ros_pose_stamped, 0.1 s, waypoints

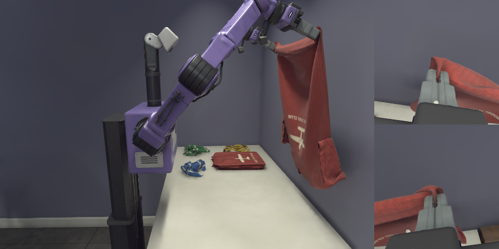R 617 -200 1564, 88 1 -48, 1 -100 0, 4. L 615 220 1564, 88 0 -48, 0 -100 0, 4. Base. Camera 228 -1051 1456, -3 98 -21, 100 3 -3
right_pose: {position: {x: 0.6169, y: -0.1997, z: 1.5638}, orientation: {x: -0.859, y: -0.005, z: -0.512, w: 0.002}}
right_gripper: {position: 0.0044}
left_pose: {position: {x: 0.6155, y: 0.2202, z: 1.5636}, orientation: {x: -0.859, y: 0.000, z: -0.511, w: 0.002}}
left_gripper: {position: 0.0039}
base: {forward: 0.0000, left: 0.0000, turn_left: 0.000}

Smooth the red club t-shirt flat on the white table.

right_pose: {position: {x: 0.6126, y: -0.1998, z: 1.5658}, orientation: {x: -0.858, y: -0.004, z: -0.514, w: 0.001}}
right_gripper: {position: 0.0020}
left_pose: {position: {x: 0.6112, y: 0.2203, z: 1.5656}, orientation: {x: -0.858, y: 0.000, z: -0.513, w: 0.002}}
left_gripper: {position: 0.0010}
base: {forward: 0.0005, left: 0.0000, turn_left: 0.000}
